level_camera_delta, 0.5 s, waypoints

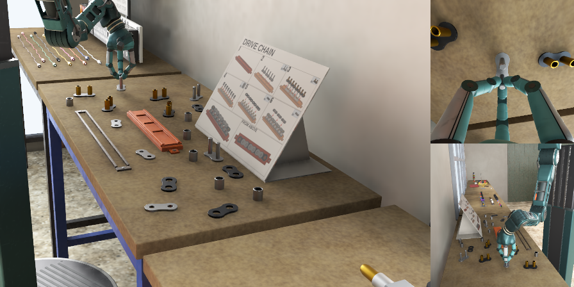R -311 486 1927, 0 100 0, -94 0 34, 5, tips 0 -11 152, 9 5 152, -10 6 152. Base. Camera 551, 1 35 94, 100 -4 0

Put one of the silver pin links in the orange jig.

R500490499500500500502t500517490i478488484m523487484 B500500500
